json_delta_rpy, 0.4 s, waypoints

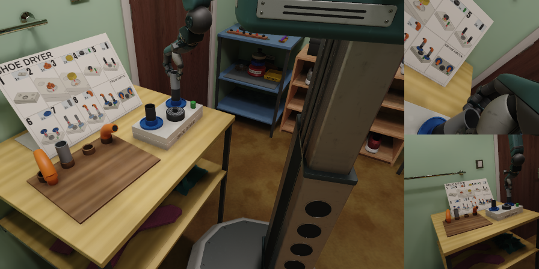R 379 -236 171, 0 -2 -100, 80 -60 1, 25, tips 15 25 124, 23 65 124, 6 65 124. Base. Camera 104 637 577, 15 -79 -59, -98 -20 2

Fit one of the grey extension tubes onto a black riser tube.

{"arm": {"position": {"x": -0.8, "y": 0.2, "z": 1.9}, "rotation": {"roll": 0.2, "pitch": 0.4, "yaw": -0.1}, "grip": 0.36, "thumb": {"thumb_x": 0.1, "thumb_y": -6.1, "thumb_z": 0.3}, "index": {"index_x": 0.2, "index_y": 6.3, "index_z": 0.2}, "middle": {"middle_x": 0.0, "middle_y": 6.2, "middle_z": 0.3}}}
